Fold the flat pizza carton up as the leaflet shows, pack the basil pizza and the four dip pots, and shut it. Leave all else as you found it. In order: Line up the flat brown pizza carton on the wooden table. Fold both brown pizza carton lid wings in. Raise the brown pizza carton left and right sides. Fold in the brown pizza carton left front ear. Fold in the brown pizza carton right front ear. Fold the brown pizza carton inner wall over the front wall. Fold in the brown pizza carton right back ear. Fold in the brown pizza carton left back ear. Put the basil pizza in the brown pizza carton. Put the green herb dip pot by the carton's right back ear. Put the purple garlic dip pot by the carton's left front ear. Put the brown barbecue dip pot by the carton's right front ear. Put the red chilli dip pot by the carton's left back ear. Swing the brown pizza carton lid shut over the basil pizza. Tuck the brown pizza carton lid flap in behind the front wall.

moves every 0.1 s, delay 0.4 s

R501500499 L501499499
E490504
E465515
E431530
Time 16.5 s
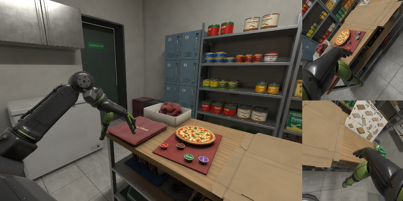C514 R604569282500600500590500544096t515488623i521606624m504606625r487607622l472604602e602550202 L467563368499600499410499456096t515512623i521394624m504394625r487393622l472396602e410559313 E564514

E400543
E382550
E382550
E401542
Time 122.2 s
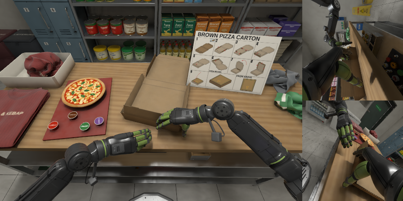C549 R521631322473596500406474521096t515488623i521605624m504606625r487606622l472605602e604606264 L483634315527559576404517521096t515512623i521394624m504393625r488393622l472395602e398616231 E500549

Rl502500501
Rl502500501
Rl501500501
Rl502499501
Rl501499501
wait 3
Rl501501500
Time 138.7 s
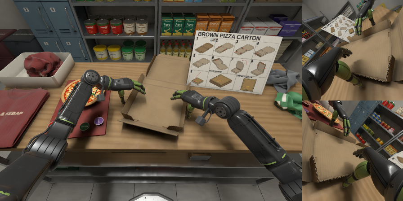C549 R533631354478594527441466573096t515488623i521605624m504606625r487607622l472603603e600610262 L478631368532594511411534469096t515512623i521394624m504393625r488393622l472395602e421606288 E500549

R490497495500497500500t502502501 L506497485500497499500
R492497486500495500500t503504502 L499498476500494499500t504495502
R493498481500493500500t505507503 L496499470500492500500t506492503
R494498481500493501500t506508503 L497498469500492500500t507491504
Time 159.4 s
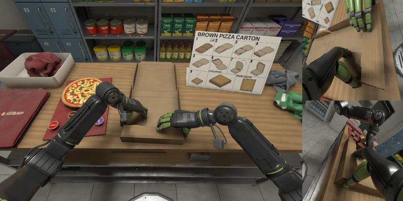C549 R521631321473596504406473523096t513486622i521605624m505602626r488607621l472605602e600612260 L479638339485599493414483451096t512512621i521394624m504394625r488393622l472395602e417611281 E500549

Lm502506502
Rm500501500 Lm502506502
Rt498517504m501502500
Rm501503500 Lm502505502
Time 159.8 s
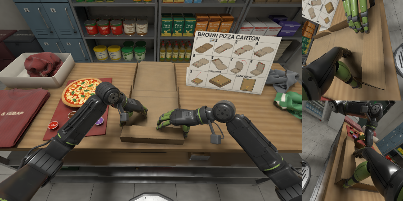C549 R521631322474597501407475526096t514486622i521606624m502602626r488607621l472605602e599612261 L479638339485599493414483451096t512514621i521394624m504394626r488393622l472395602e417611281 E500549

Rm501503499
R496501501500500500500t499517504m501502499 Lm502505501
Rm501502499
Rt499516504m501501500
hold
Ri500498500
Rt501502501i500499500
Ri499500500m500495500r500499500
Ri497500500m500470496r500482501l500494503
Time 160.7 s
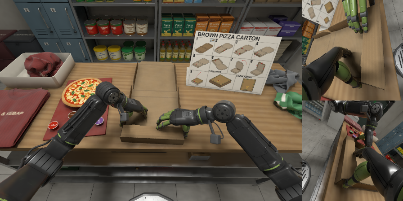C549 R521631322474597501407475526096t514486622i521606624m504607625r488607621l472605602e599612261 L479638338484598493414483451096t512514622i521394624m504394625r488393622l472395602e417611281 E500549

Ri497500500m501445476r500452490l503467507
Rm502446458r502437461l507440489
Rm503465454r502454446l507442461 Lm501506502
Ri496497501r502481457l503468453
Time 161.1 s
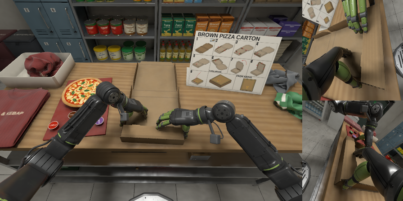C549 R520631322474597501407474526096t515482621i521606624m503598625r488603622l472603603e599612261 L479638338484598493414483451096t512514622i521394624m504394625r488393622l472395602e418611281 E500549

Rt500509503r501498480l501494469
Rt500510503l500501491
Rt500510503l501500498
R499501499501498500500t500511504m500500499l501500498 L501506496498501501500
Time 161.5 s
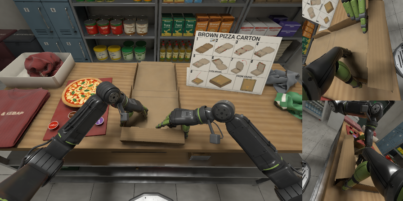C549 R520631322474597501407475526079t515481621i518606624m506544578r490540572l478537572e599612261 L479638338484598493414483451096t512513622i521394624m504393625r488393622l472395602e418611281 E500549

R500501498501496499500t500511504l500501497 L501500496499503498500
R500501498501496499500l500500499 L500496495501505494500m501505502
R499501498501497500500t500512503l500501499 L500492493504506490500m499499500
Rt499511503 L500491491505507487500m499495499
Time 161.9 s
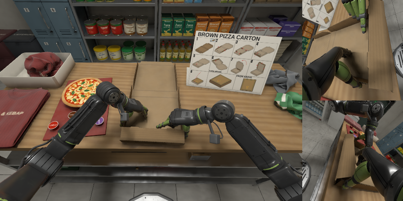C549 R520631322475597501406475525077t515484621i516606624m506544575r490540567l479538562e599612261 L479638338485599493414483452096t513513622i521394624m504394625r488393622l472395602e417611280 E500549

L500491490506508485500m499495498
L499491490506508485500
Rt499509503 L499490490506508484500
L500491490506509485500
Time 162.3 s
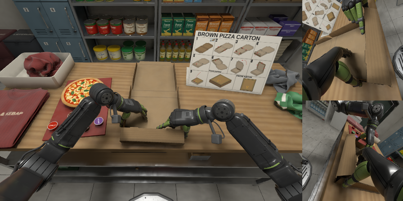C549 R521632321476597501405476521073t516487623i516606624m506544574r490540567l479539560e599611261 L479635336498600498408497460096t514511622i521394624m504397627r488393622l472395602e413612275 E500549

L500492489506510486500e496507483
L501493487507511488500t504495501
L502495484508513491500
L502496482510515494500
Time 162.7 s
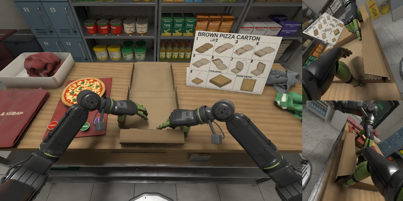C549 R521632321476597501405476521072t515488623i516606624m506544574r490540567l479539559e599611261 L479632332520598505406520473096t515513622i521394624m504394625r488393622l472395602e408615267 E500549

L502497482510515495500
Rt500507502 L502498482512513496500
L502499483514510496500
Rt500506502 L502500484516508497500t502493501
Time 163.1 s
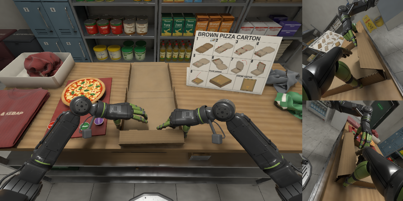C549 R521631321476597501405476521071t515489623i516606624m506544574r490540567l479539559e600611261 L479630327534593511406534495096t515515622i521394624m504394625r488393622l472395602e406616262 E500549

L501501485517505497500t501493501
L501501486518504497500
L501502486518504497500
R497501499t502507502 L502504487519504497500t496493501
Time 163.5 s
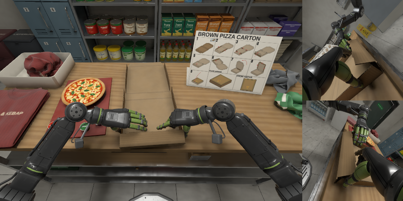C549 R521631321476597501405476521072t514488623i516606624m506544574r490540567l479539559e600611261 L479630321540588524409537517096t518515622i521394624m504394625r488393622l472395602e403617255 E500549

L503504489519502498500i502501500
R496501499t503509503 L504504490519500499500t497494501
L505505490519499498500
R496501498t503512504 L505503493514499498500i500499500
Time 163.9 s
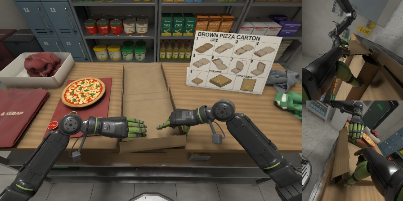C549 R521631321476597501405476521074t513486622i516606624m506544574r490540567l479539559e599611261 L479630317544578544411534530096t519514621i521394624m504394625r488393622l472395602e401618244 E500549

Rt503512504 L504501496t498493502
Lt499492502
Rt504513504 Lt498492502
Lt498491502
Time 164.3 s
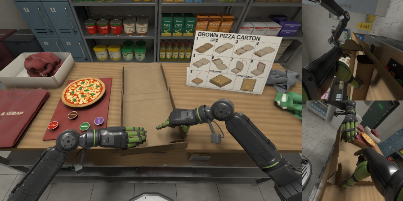C549 R521631321477597501405477520075t514485622i516606624m506544574r490540567l479539559e599611262 L479632315544564563411526536096t516515621i522394624m504394625r488393622l472395602e402619232 E500549

Rt504514504
Rt504515504
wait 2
Rt504515504 Lt497491502
hold
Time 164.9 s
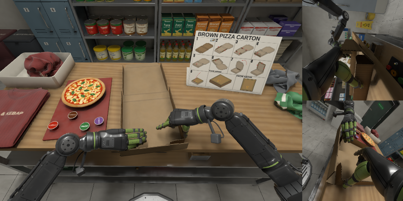C549 R521632321477597501405477520074t515486622i516606624m506544574r490540567l479539559e599611262 L479632315544564563410526536096t516515621i521394624m504394625r488393622l472395602e402619232 E500549

hold
hold
Rt504516504
Lt497491502
hold
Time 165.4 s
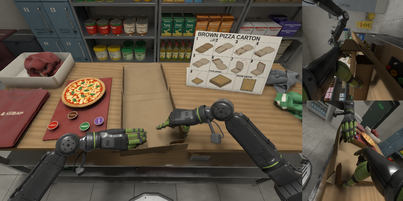C549 R521632321477597501405477520074t515486623i516606624m506544574r490540567l479539559e599611262 L479632315544564563410526536096t516516621i521394624m504394625r488393622l472395602e402619232 E500549

hold
Rt504516504
hold
Rt504517504
Lt497491501
hold
Lt497492501
Rt503517504
Rt503516504
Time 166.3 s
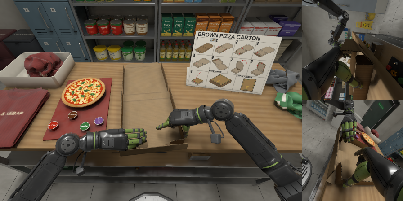C549 R521632321477597501405477520073t515487623i516606624m506544574r490540567l479539559e599611262 L479632315544564563410526536096t515515621i521394624m504394625r488393622l472395602e402619232 E500549

Lt497492502
Rt503515504
Rt503514504 Lt497491502
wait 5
Rt502515504
Lt498490502
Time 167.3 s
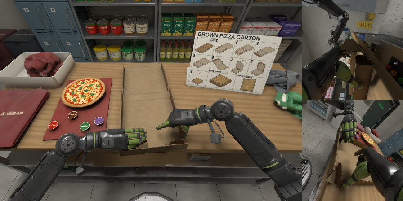C549 R521631321477597501405477520072t515488623i516606624m506544574r490540567l479539559e599611262 L479632315544564563410526536096t515516621i521394624m504394625r488393622l472395602e402619232 E500549

hold
hold
hold
Rt502515504
hold
hold
hold
hold
Rt503516504
hold
Rt502516504
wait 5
Rt503516504 Lt498489502
hold
hold
hold
hold
Rt502517504
hold
hold
Lt498490503
hold
Lt498489503
hold
hold
hold
hold
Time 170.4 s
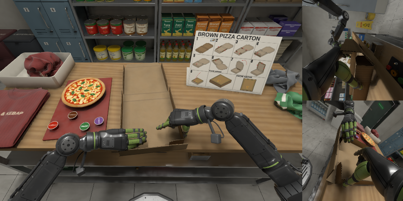C549 R521632321477597501405477520071t515489623i516606624m506544574r490540567l479539559e599611262 L479632315544563563410526536096t514517621i521394624m504394625r488393622l472395602e402619232 E500549

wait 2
Lt498489502
hold
Rt503515503 Lt498490502
Lt498491501
Rt503515503 Lt498492501
Rt503514503 Lt498492502
Rt502513503 Lt498491502
Rt502512503
Rt502511503
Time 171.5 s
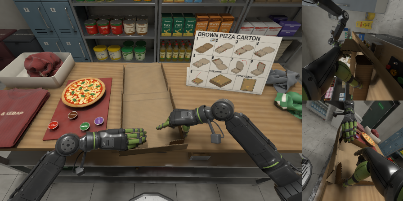C549 R521632321477597501405477520072t515488623i516606624m506544574r490540567l479539559e599611262 L479632315544564563410526536096t515515621i521394624m504394625r488393622l472395602e402619232 E500549

Rt502510503
Rt502510502
Rt502510502
Rt502510502
Rt502509502
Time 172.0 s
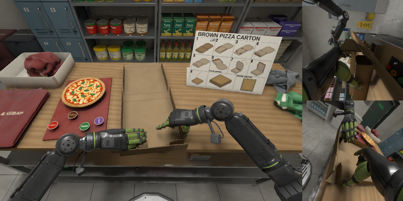C549 R521632321477597501405477520074t515486622i516606624m506544574r490540567l479539559e599611262 L479632315544563563411526536096t515515621i521394624m504394625r488393622l472395602e402619232 E500549

Rt502507501
Rt502505501
hold
hold
hold
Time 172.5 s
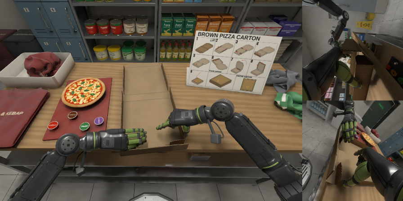C549 R521632321477597501405477520073t515487622i516606624m506544574r490540567l479539559e599611262 L479632315544563563410526536096t515515621i521394624m504394625r488393622l472395602e402619232 E500549

hold
R499499501500503501500 L504498505501505499500
R501499503500507501500 L505498512501508499500
R501499504500508501500 L506499516500509500500t499492502
R503499503500508501500 L504499515500509500500
R511496501t501507502 L494496509
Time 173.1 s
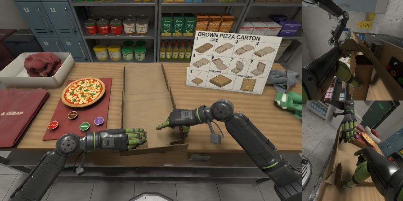C549 R521632321477597501405477521075t515485622i516606624m506544574r490540567l479539559e599612261 L479632315545563563411526537096t515515621i521394624m504394625r488393622l472395602e402619233 E500549

R519491499 L483491502500503499500
R520481499 L479480499
R517471499t499499500 L482470499t500500501
R513468498502499500500t499497500e509490504 L487468499501501500500t501504500
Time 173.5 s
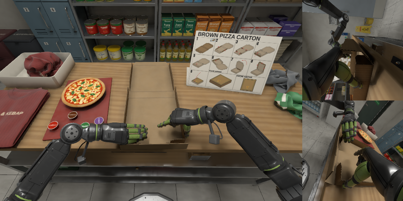C549 R523632323477597504408477531074t516486622i516606624m506544574r490540567l479539559e601611259 L480632321551563558415526547096t515514622i521394624m504394625r488393622l472395602e402619242 E500549

R510472497504496501500t499496499 L491472498501502500500
R506483495508492502500 L494483496501503500500t501503499
R504493492512489503500t500499500 L495493495502505500500
R504499491513488503500 L496498493503506500500
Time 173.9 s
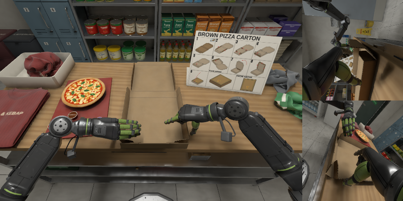C549 R530623323476597505408476531069t516491623i516606624m506544574r490540567l479539559e606607259 L473622321553563557416526548096t514509624i521394624m504394625r488393622l472395602e396615244 E500549

R504500491513488503500 L497500493503505500500
R503501491514488503500 L497501493503505500500
R503501491514487503500 L497501494503506500500
R503501492514487503500 L497501494503506500500
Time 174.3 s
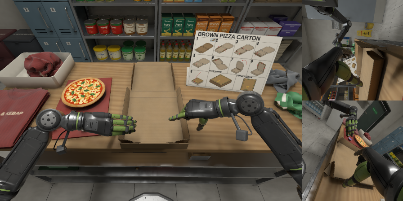C549 R533617321472595515406470515073t515487623i516606624m506544574r490540567l479539559e609605255 L470617319556562556419525553096t515512623i521394624m504394625r488393622l472395602e394613245 E500549

R503501492514487503500 L497501494503505500500
R503502492514487503500 L497501493503505500500
R504501492514488503500 L497500493503506500500
R504501492513488503500 L497500493503506500500
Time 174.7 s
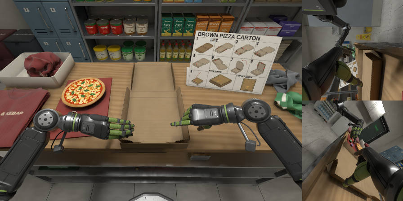C549 R534617318464589527407465491072t515488623i516606624m506544574r490540567l479539559e610606250 L469617317561559553424523561096t515513623i521394624m504394625r488393622l472395602e393612244 E500549

R504502492513487503500 L496500494503505500500
R503502492514487503500 L496501494502505500500
R503501492514487503500 L497501494502506500500
R503501493514487503500 L498501494503506500500
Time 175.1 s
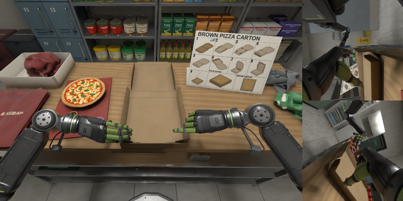C549 R535617315454580538412465467072t515488623i516606624m506544574r490540567l479539559e610607245 L468617314565557551429520568096t515512623i521394624m504394625r488393622l472395602e393612243 E500549

R504502493514487503500 L497501494503506500500
R503502493514487503500 L497501493503505500500
R503502493514487503500 L497500494503505500500
R504501493513488503500 L497500494503506501500
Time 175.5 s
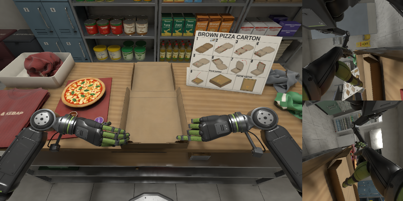C549 R536618312443570543423471444072t515488623i516606624m506544574r490540567l479539559e609609242 L466618312569555547435517574096t515512623i521394624m504394625r488393622l472395602e392611243 E500549

R503501494512489502500 L497500495503505500500
R502501496508493501500 L498500496501503500500
L499500498500501500500
hold
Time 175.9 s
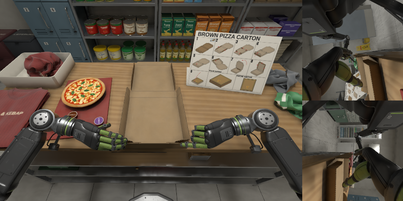C549 R537618310431557544436481425072t515488623i516606624m506544574r490540567l479539559e608610241 L465618309573552544441514580096t515512623i521394624m504394625r488393622l472395602e391611243 E500549

hold
hold
hold
hold
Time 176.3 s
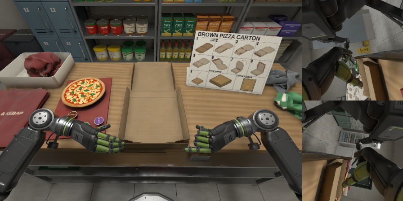C549 R538619308427552543443487419072t515488623i516606624m506544574r490540567l479539559e607610241 L465619308574552542445512582096t515512623i521394624m504394625r488393622l472395602e391611243 E500549

R500499499
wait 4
Ri501500500m500500507r500500502
Ri503500500m499505527r500498517l501497510
Ri505500500m498531546r497518545l500505533
Rm498553541r496556552l496534548
Rm498550523r496562537l491563533
Rm501531505r500549510l492557511
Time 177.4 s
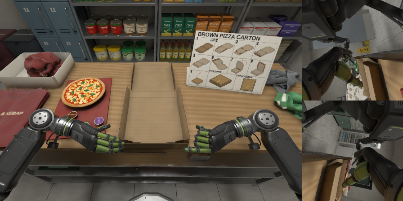C549 R538619308427552543443487419072t515488623i517606624m506543584r490539571l479538561e608610241 L465619308574552542445513582096t515512623i521394624m504394625r488393622l472395602e391611243 E500549

Rm501516500l498531495
Rm501509500r501509498l500512494
hold
hold
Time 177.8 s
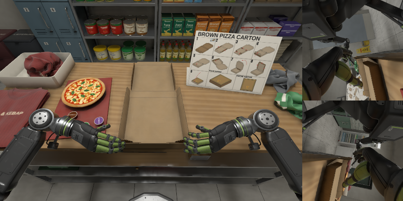C549 R538619308427552543443487419096t515488623i521606624m503597625r486598624l472592608e607610241 L465619308574552542445512582096t515512623i521394624m504394625r488393622l472395602e391611243 E500549

hold
hold
hold
hold
hold
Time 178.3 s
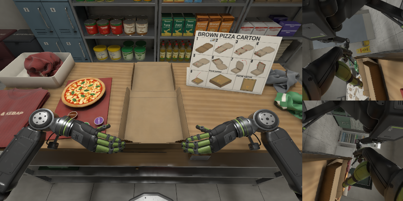C549 R538619308427552543443487419096t516488623i521606624m504606625r487607622l472601604e607610241 L465619308574552542445512582096t515512623i521394624m504394625r488393622l472395602e391611243 E500549

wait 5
R500514499500499500500 L501515498
R501529498 L502530498
R501535498 L503535497
R500532499501499500500 L504532497
R492521499 L510521498
R484509499500500500500 L517509500
R481502500 L519502500
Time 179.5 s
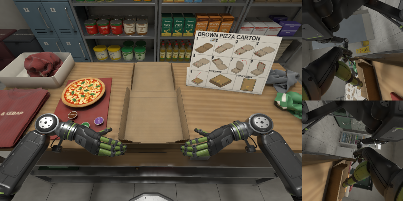C549 R538628308426552543444487418096t515488623i521606624m504606625r487607622l472601604e605612239 L465629307575552542445513582096t515513623i521394624m504394625r488393622l472395602e394613240 E500549

R482500500 L518500499
R483499499 L517499499
R484498499500501500500 L516498500500498500500
R487498501497507500500 L513498501497493500500t499496501
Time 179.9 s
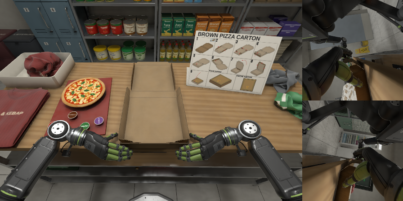C549 R533635308426552542445488418096t515488623i521606624m504606625r487607622l472601604e601616239 L471635307575552542445513582096t515513623i521394624m504394625r488393622l472395602e398616240 E500549

R489497502494513501500t498506502 L511497503494487500500t499494502
R490496503493516501500t498509503 L510496503493484499500t499491503
R490496504492516502500t498511504 L510496503492484498500t499490503
R491496504492516502500t498512504l500502499 L509496504492484497500t499489504
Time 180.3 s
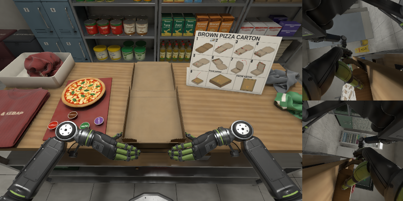C549 R527634308428553545440487421096t517482621i521606624m504606625r487607622l472601604e599617239 L477635307572553546440513579096t516518621i521394624m504394625r488393622l472395602e400618240 E500549

R491496504493516502500t498514505l499503498 L508496505492484497500t499487504
R492496505492516502500t499515505 L508497505492483499500t500486504
R492496505491516501500t499516505 L507497505491484500500t500485504r499500500
R492496506490515499500t499517505 L507496505490486500500t501484505
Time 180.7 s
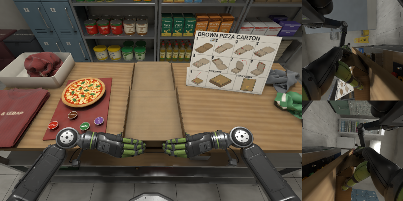C549 R524633311440557556423479440096t515481620i521606624m504606625r487607622l472601604e597619233 L480633310560557556423521560096t515519621i521394624m504394625r488393622l472395602e402620234 E500549

R493496506489513499500t500517505 L507497506489488501500t501484505
R494496506486509498500t500517505 L506497506486491502500t501483505
R495497505483505497500t501518505 L505497505483495502500e509504520
R495496505482503497500 L505496505481496502500t502483504
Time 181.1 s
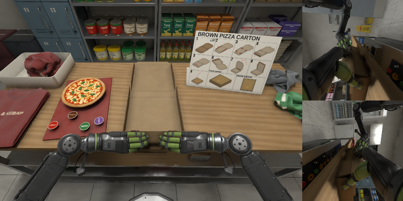C549 R522632314455565561411473463096t514484621i521606624m504606625r487607622l472601604e595620230 L482632313545565561411527537096t514517621i521394624m504393625r487393621l472395602e405621231 E500549

R495497505482502497500t501519505 L506497505482497502500t503483505
R496498503488501498500t502519505 L505498503488499502500
R496499500t502519505 Lt504482505m499502501
Rm499498501 Lt504482505
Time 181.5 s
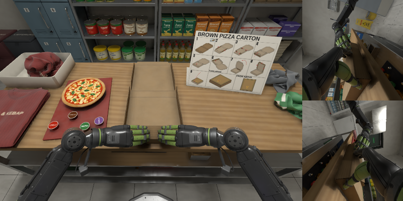C549 R522632316464579549407471479096t514485622i521606624m504607625r487607622l472601604e594620237 L482632315536579549407529521096t512517621i521394624m504393625r487393621l472395602e407623238 E500549

Rt503519505
Rt503520505m499497501
Lt504482505
Rm499496500 Lm499503501
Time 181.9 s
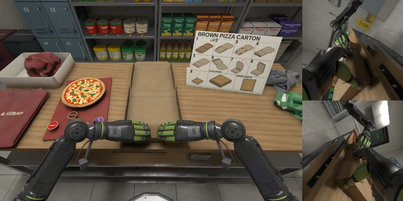C549 R522632316466584542406470483096t514486622i521606624m505608625r487607622l472601604e594620241 L482632316534584542406529517096t513518621i521394624m504393625r487393621l472395602e408622243 E500549

Rt503520504 Lt504482505
hold
Rm499495501 Lt504483505
Lm499504501
Rt503521505
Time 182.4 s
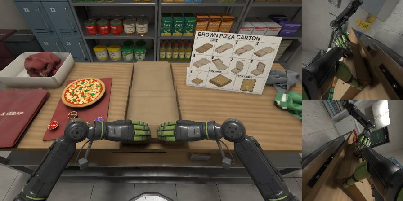C549 R522632316466584542406470483096t515487623i521606624m504608625r487607622l472601604e594620242 L482632316534584542406529518096t514518621i521394624m504392625r487393621l472395602e408622243 E500549

Rm498495501
Rl500503498 Lt503484505
R496499499499501500500t502522505
R495498501493502501500t502522505 L503499498501499498500m499504500
R495497504487504501500 L502499497502500497500
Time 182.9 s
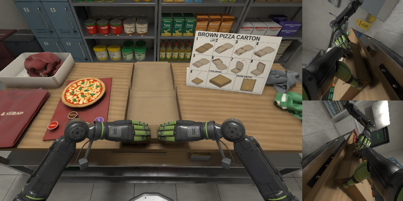C549 R522632316466584541406471482096t515486622i521606624m504607625r487607622l472601604e594620242 L482632316534584542406529518096t515518621i521394624m504393625r487393621l472395602e408622243 E500549

R495497507483505501500t502522505m500495502 L501499497503501497500m499503500
R495497507482505501500e490502521 L501498497503501496500m500499500
R495498507482506500500 L502499496506501496500m501497500
R495499507483507499500 L503500494509501497500
